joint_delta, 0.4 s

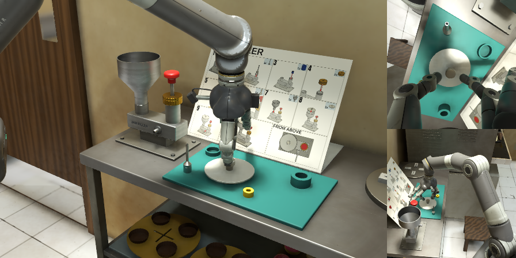R joints 19 39 7 83 -20 67 -88, 679 -140 76, 3 5 -100, 55 83 6, 40, tips 0 -35 176, 30 124 158, 0 29 178, -30 120 161. Torso joints 661. Base. Camera 261 -991 562, 32 85 -41, 93 -36 -1

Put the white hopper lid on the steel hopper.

R500500500502501497501498t500503500i500501500m500500500r500505496 B500500500
